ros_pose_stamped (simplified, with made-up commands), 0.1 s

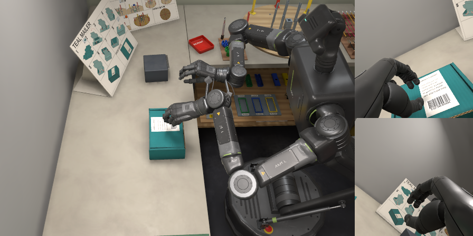R 518 -178 920, 82 -17 -55, 57 7 82, 20, tips 15 30 125, 24 64 126, 6 64 125, -10 40 66, -21 39 60. L 561 25 890, 29 -19 -94, -95 -12 -27, 25, tips 15 -27 124, 24 -67 125, 6 -67 125, -10 -40 66, -22 -39 60. Base. Camera 572 926 1922, -2 -66 -75, -100 0 2
right_pose: {position: {x: 0.5178, y: -0.1779, z: 0.9204}, orientation: {x: 0.630, y: 0.616, z: 0.264, w: 0.391}}
right_gripper: {position: 0.0197}
right_thumb: {thumb_x: 0.0150, thumb_y: 0.0296, thumb_z: 0.1246}
right_index: {index_x: 0.0240, index_y: 0.0644, index_z: 0.1258}
right_middle: {middle_x: 0.0059, middle_y: 0.0643, middle_z: 0.1254}
right_ring: {ring_x: -0.0097, ring_y: 0.0400, ring_z: 0.0659}
right_little: {little_x: -0.0212, little_y: 0.0387, little_z: 0.0597}
left_pose: {position: {x: 0.5610, y: 0.0249, z: 0.8896}, orientation: {x: -0.727, y: 0.663, z: -0.175, w: 0.028}}
left_gripper: {position: 0.0250}
left_thumb: {thumb_x: 0.0149, thumb_y: -0.0269, thumb_z: 0.1242}
left_index: {index_x: 0.0236, index_y: -0.0670, index_z: 0.1252}
left_middle: {middle_x: 0.0062, middle_y: -0.0667, middle_z: 0.1254}
left_ring: {ring_x: -0.0096, ring_y: -0.0401, ring_z: 0.0657}
left_little: {little_x: -0.0216, little_y: -0.0390, little_z: 0.0598}
base: {forward: 0.0000, left: 0.0000, turn_left: 0.000}

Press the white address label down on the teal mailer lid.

right_pose: {position: {x: 0.5180, y: -0.1783, z: 0.9204}, orientation: {x: 0.630, y: 0.617, z: 0.264, w: 0.392}}
right_gripper: {position: 0.0201}
right_thumb: {thumb_x: 0.0151, thumb_y: 0.0296, thumb_z: 0.1246}
right_middle: {middle_x: 0.0058, middle_y: 0.0643, middle_z: 0.1255}
right_ring: {ring_x: -0.0097, ring_y: 0.0399, ring_z: 0.0659}
right_little: {little_x: -0.0210, little_y: 0.0387, little_z: 0.0598}
left_pose: {position: {x: 0.5699, y: -0.0016, z: 0.8547}, orientation: {x: -0.750, y: 0.629, z: -0.198, w: 0.049}}
left_gripper: {position: 0.0251}
left_thumb: {thumb_x: 0.0149, thumb_y: -0.0270, thumb_z: 0.1243}
left_middle: {middle_x: 0.0062, middle_y: -0.0667, middle_z: 0.1255}
left_ring: {ring_x: -0.0097, ring_y: -0.0400, ring_z: 0.0654}
left_little: {little_x: -0.0214, little_y: -0.0390, little_z: 0.0599}
base: {forward: 0.0000, left: -0.0001, turn_left: 0.000}
